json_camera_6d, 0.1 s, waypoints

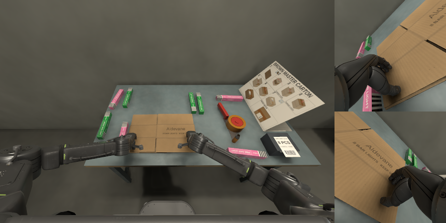R 128 179 740, 0 64 77, 4 -77 64, 48, tips 13 11 105, 18 74 105, 3 69 105, -10 74 102, -23 75 92. L -195 190 736, 0 64 76, 10 76 -64, 50, tips 13 -10 105, 18 -74 105, 3 -72 105, -10 -74 102, -23 -76 91. Base. Head 0 50. Camera 707, 0 -64 -77
{"right": {"position": [0.128, 0.179, 0.740], "rotation": [-0.999, -0.031, 0.026, 0.040, -0.766, 0.641], "gripper": 0.048, "thumb": [0.013, 0.011, 0.105], "index": [0.018, 0.074, 0.105], "middle": [0.003, 0.069, 0.105], "ring": [-0.010, 0.074, 0.102], "little": [-0.023, 0.075, 0.092]}, "left": {"position": [-0.195, 0.190, 0.736], "rotation": [0.995, -0.077, 0.062, 0.099, 0.761, -0.641], "gripper": 0.050, "thumb": [0.013, -0.010, 0.105], "index": [0.018, -0.074, 0.105], "middle": [0.003, -0.072, 0.105], "ring": [-0.010, -0.074, 0.102], "little": [-0.023, -0.076, 0.091]}, "base": [0.000, 0.000, 0.000], "head": [-0.001, 0.871]}

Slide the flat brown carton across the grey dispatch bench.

{"right": {"position": [0.128, 0.187, 0.741], "rotation": [-0.999, -0.029, 0.028, 0.040, -0.763, 0.645], "gripper": 0.059, "thumb": [0.013, 0.000, 0.104], "index": [0.017, 0.073, 0.105], "middle": [0.003, 0.071, 0.106], "ring": [-0.010, 0.074, 0.102], "little": [-0.023, 0.075, 0.091]}, "left": {"position": [-0.196, 0.197, 0.737], "rotation": [0.995, -0.078, 0.066, 0.102, 0.758, -0.644], "gripper": 0.058, "thumb": [0.012, -0.001, 0.105], "index": [0.017, -0.072, 0.105], "middle": [0.004, -0.071, 0.105], "ring": [-0.010, -0.073, 0.102], "little": [-0.023, -0.076, 0.091]}, "base": [0.000, 0.000, 0.000], "head": [-0.008, 0.871]}
